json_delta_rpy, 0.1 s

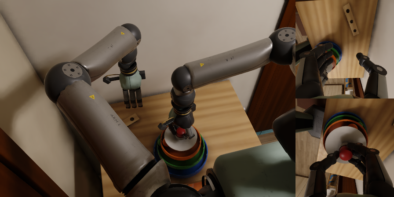R 450 111 184, 0 0 -100, 92 40 0, 30, tips 0 -21 145, 23 15 145, 0 26 147, -23 15 145. L 603 257 264, -1 1 -100, 99 -15 -1, 62, tips 0 40 145, 23 -39 147, 0 -39 147, -23 -38 147. Base. Camera -56 273 1101, 60 -6 -80, -21 -97 -8

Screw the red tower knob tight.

{"right": {"position": {"x": 0.0, "y": -0.5, "z": -0.1}, "rotation": {"roll": 0.0, "pitch": 0.1, "yaw": 0.6}, "grip": 0.12, "thumb": {"thumb_x": 0.0, "thumb_y": -3.1, "thumb_z": 1.4}, "middle": {"middle_x": 0.0, "middle_y": 5.0, "middle_z": 1.4}}}
